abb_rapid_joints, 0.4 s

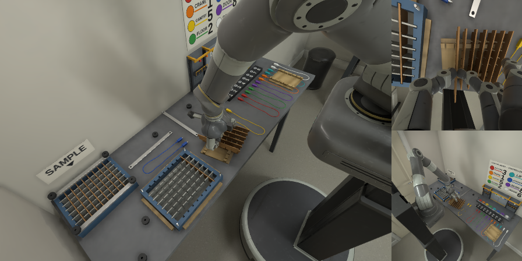R joints -63 51 -40 124 48 31 54, 441 147 887, 2 -15 -99, 16 -98 15, 0, tips 0 -12 175, 30 99 175, 0 9 178, -30 97 175. Torso joints 884. Base. Camera 165 565 1556, 43 -47 -77, -79 -61 -7
MoveAbsJ [-62.5,51.4,-39.5,124.3,47.7,31.2,53.8], vmax, fine, tool0;
g_MoveTo 0.0;
Set_thumb [0.0,-11.6,175.2];
Set_index [30.3,98.9,174.8];
Set_middle [0.0,8.7,177.6];
Set_ring [-30.3,97.4,174.9];
Set_torso [884.1];
Set_base [0.0,0.0,0.0];

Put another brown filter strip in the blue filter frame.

MoveAbsJ [-66.3,50.7,-42.7,123.3,44.1,35.5,57.7], vmax, fine, tool0;
Set_thumb [0.0,1.1,169.3];
Set_index [30.3,95.9,175.7];
Set_middle [0.0,-12.4,167.1];
Set_ring [-30.3,94.4,176.4];
